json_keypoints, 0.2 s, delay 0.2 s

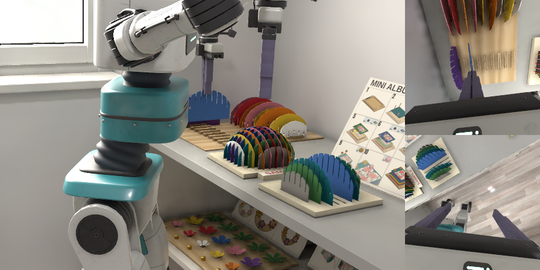R 329 -200 325, 0 0 -100, 0 -100 0, 128. L 127 655 149, 1 0 -100, 58 -82 0, 1. Base. Camera 334 -1607 573, -9 96 -25, 99 11 4
{"right": {"points": [329.1, -199.9, 445.4, 329.1, -125.9, 325.5, 329.1, -273.9, 325.4]}, "left": {"points": [126.0, 654.2, 269.0, 132.9, 645.9, 149.0, 120.6, 663.2, 149.0]}, "base": [0.0, 0.0, 0.000]}

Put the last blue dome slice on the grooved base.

{"right": {"points": [329.2, -199.8, 445.5, 329.2, -125.8, 325.6, 329.2, -273.8, 325.5]}, "left": {"points": [126.4, 651.7, 367.9, 133.0, 644.0, 247.9, 121.6, 660.7, 247.9]}, "base": [-0.1, 0.0, 0.000]}
